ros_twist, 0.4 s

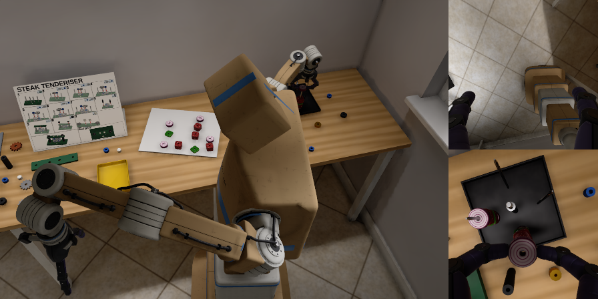R -297 -714 136, -3 -22 -97, -99 11 0, 30, tips 0 -24 130, 0 23 130. L 482 256 421, 0 0 -100, 0 -100 0, 126, tips 0 75 146, 0 -74 147. Base. Camera 124 649 1336, -2 -64 -77, -100 2 1

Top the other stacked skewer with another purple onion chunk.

right_twist: {linear: {x: 0.000, y: 0.001, z: -0.042}, angular: {x: 0.00, y: 0.00, z: 0.00}}
right_gripper: {position: 0.015}
right_thumb: {thumb_x: 0.000, thumb_y: 0.000, thumb_z: 0.000}
right_index: {index_x: 0.000, index_y: 0.000, index_z: 0.000}
left_twist: {linear: {x: 0.000, y: 0.000, z: 0.000}, angular: {x: 0.00, y: 0.00, z: 0.00}}
left_gripper: {position: 0.126}
left_thumb: {thumb_x: 0.000, thumb_y: 0.000, thumb_z: 0.000}
left_index: {index_x: 0.000, index_y: 0.000, index_z: 0.000}
cmd_vel: {linear: {x: 0.000, y: 0.000}, angular: {z: 0.000}}
